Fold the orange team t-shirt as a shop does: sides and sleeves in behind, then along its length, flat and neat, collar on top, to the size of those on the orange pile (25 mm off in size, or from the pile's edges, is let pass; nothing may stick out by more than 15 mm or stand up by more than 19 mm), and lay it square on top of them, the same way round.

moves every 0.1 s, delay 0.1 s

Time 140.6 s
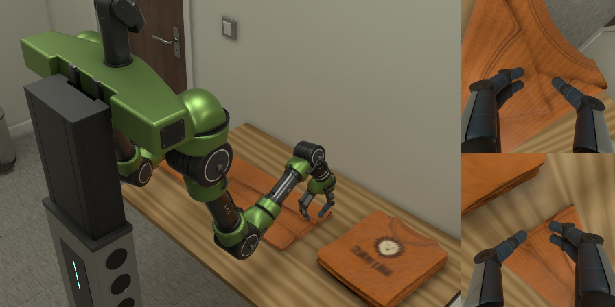C535 R568803594485598486406482470034t500474645i512525646m488525646e504775537 L464818710499600495523505597043t500530646i512471647m488471647e420777620

R495498525503493498500 L514482490501508500500t500494498i500505499m500505499
R494498526504492498500 L519482487501509500500t500486495i500512497m500512497
R494498528504491498500 L524482485501510499500t500497500i500502500m500502500
R494498529504490497500 L529482482501510499500t500505502i500497501m500497501
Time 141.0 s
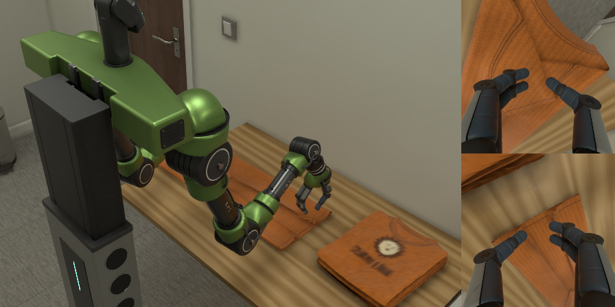C535 R567803602488599488409484462034t500474645i512525646m488525646e504774540 L469813707499600496531504595020t500518642i512481645m488480644e421776620

R494498531504490497500 L534483481501510499500t500509503i500494502
R494497531505491497500 L539483479501510499500m500497501
R494498532505491497500 L543484477501510500500
R493498532504491498500 L548486475501510500500
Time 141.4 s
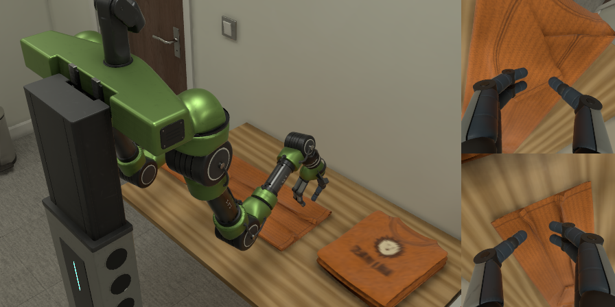C535 R566802611492599491412488453034t500474645i512525646m488525646e505773544 L479808701499600498540503591033t500525645i512476646m488475646e424776619

R493498532504491498500 L551487474501510499500
R493497532504491498500 L552488473500510499500
R494498531504491497500 L553490473500509499500
R494497531504492497500 L553491473500509499500
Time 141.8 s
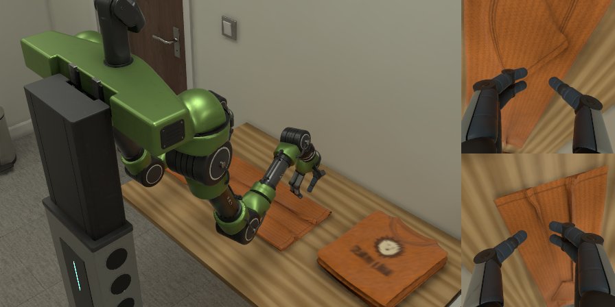C535 R564802623496600494418493443034t500474645i512525646m488525646e505771548 L496804692499600499552502586034t500526645i512475647m488475646e429775619

R494498529504493498500 L552492473501508499500
R494498527503493498500 L550493474501508499500
R495498525503494498500 L547495476501507499500
R495498522503494498500 L544496478501506499500
